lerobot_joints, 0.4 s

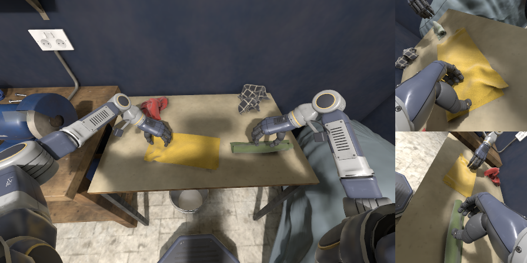R joints 64 54 -58 86 83 -98 -63, 455 -287 901, -1 0 -100, 25 97 0, 40, tips 15 19 125, 21 74 125, 4 74 125, -12 75 122, -28 77 109. L joints 34 71 -89 54 113 -75 -88, 541 150 816, 0 -2 -100, 17 99 -2, 50, tips 15 -14 124, 21 -79 125, 4 -79 126, -13 -79 121, -27 -82 109. Torso joints 547. Base. Head -3 50. Camera 110 -5 1404, 64 -3 -77, -5 -100 0
{"right_j1.pos": 63.6, "right_j2.pos": 53.5, "right_j3.pos": -57.8, "right_j4.pos": 86.1, "right_j5.pos": 83.3, "right_j6.pos": -98.5, "right_j7.pos": -62.8, "right_grip.pos": 42, "right_thumb_x.pos": 15.0, "right_thumb_y.pos": 18.9, "right_thumb_z.pos": 124.6, "right_index_x.pos": 20.9, "right_index_y.pos": 74.2, "right_index_z.pos": 125.4, "right_middle_x.pos": 4.0, "right_middle_y.pos": 74.0, "right_middle_z.pos": 125.0, "right_ring_x.pos": -12.3, "right_ring_y.pos": 75.2, "right_ring_z.pos": 121.8, "right_little_x.pos": -27.5, "right_little_y.pos": 76.9, "right_little_z.pos": 109.0, "left_j1.pos": 34.3, "left_j2.pos": 71.4, "left_j3.pos": -89.4, "left_j4.pos": 53.8, "left_j5.pos": 113.1, "left_j6.pos": -74.9, "left_j7.pos": -87.7, "left_grip.pos": 52, "left_thumb_x.pos": 15.1, "left_thumb_y.pos": -13.9, "left_thumb_z.pos": 124.2, "left_index_x.pos": 20.7, "left_index_y.pos": -78.8, "left_index_z.pos": 125.2, "left_middle_x.pos": 3.9, "left_middle_y.pos": -79.2, "left_middle_z.pos": 125.6, "left_ring_x.pos": -12.6, "left_ring_y.pos": -79.4, "left_ring_z.pos": 121.3, "left_little_x.pos": -27.5, "left_little_y.pos": -81.8, "left_little_z.pos": 109.3, "t1.pos": 546.8, "forward.pos": 0.0, "left.pos": 0.0, "turn_left.pos": 0.0, "pan.pos": -3.1, "tilt.pos": 49.9}

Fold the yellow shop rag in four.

{"right_j1.pos": 63.5, "right_j2.pos": 53.6, "right_j3.pos": -57.8, "right_j4.pos": 86.0, "right_j5.pos": 83.3, "right_j6.pos": -98.4, "right_j7.pos": -62.8, "right_grip.pos": 42, "right_thumb_x.pos": 14.6, "right_thumb_y.pos": 19.1, "right_thumb_z.pos": 124.5, "right_index_x.pos": 20.9, "right_index_y.pos": 74.1, "right_index_z.pos": 125.4, "right_middle_x.pos": 4.0, "right_middle_y.pos": 74.0, "right_middle_z.pos": 125.0, "right_ring_x.pos": -12.0, "right_ring_y.pos": 74.7, "right_ring_z.pos": 122.3, "right_little_x.pos": -27.5, "right_little_y.pos": 76.9, "right_little_z.pos": 109.0, "left_j1.pos": 34.2, "left_j2.pos": 71.0, "left_j3.pos": -89.3, "left_j4.pos": 53.4, "left_j5.pos": 113.2, "left_j6.pos": -74.9, "left_j7.pos": -88.1, "left_grip.pos": 42, "left_thumb_x.pos": 15.1, "left_thumb_y.pos": -18.7, "left_thumb_z.pos": 124.2, "left_index_x.pos": 20.7, "left_index_y.pos": -73.8, "left_index_z.pos": 125.2, "left_middle_x.pos": 3.9, "left_middle_y.pos": -73.0, "left_middle_z.pos": 125.2, "left_ring_x.pos": -12.6, "left_ring_y.pos": -74.4, "left_ring_z.pos": 121.3, "left_little_x.pos": -27.5, "left_little_y.pos": -76.8, "left_little_z.pos": 109.3, "t1.pos": 546.5, "forward.pos": -0.1, "left.pos": 0.2, "turn_left.pos": 0.0, "pan.pos": -3.1, "tilt.pos": 49.9}
